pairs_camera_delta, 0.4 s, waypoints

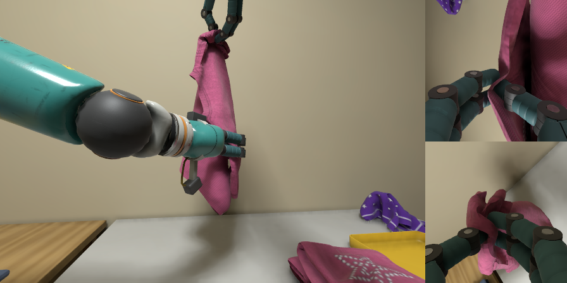R 19 -257 431, -7 77 63, 79 42 -44, 0, tips 0 -12 143, 12 -1 145, -12 0 146. L 46 13 371, 64 13 76, -77 0 64, 0, tips 0 6 146, 12 -5 148, -12 -3 147. Base. Head -6 0. Camera 310, 0 -100 0

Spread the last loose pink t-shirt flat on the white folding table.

R: position x=+0 y=-1 z=+0 rotation rx=+0.0 ry=-4.0 rz=-3.1 thumb thumb_x=+0 thumb_y=+24 thumb_z=-14 index index_x=+0 index_y=-18 index_z=-12 middle middle_x=+0 middle_y=-21 middle_z=-13 | L: position x=-16 y=-10 z=-3 rotation rx=-1.6 ry=+1.5 rz=+1.9 thumb thumb_x=+0 thumb_y=-31 thumb_z=-21 index index_x=+0 index_y=+26 index_z=-15 middle middle_x=+0 middle_y=+25 middle_z=-15
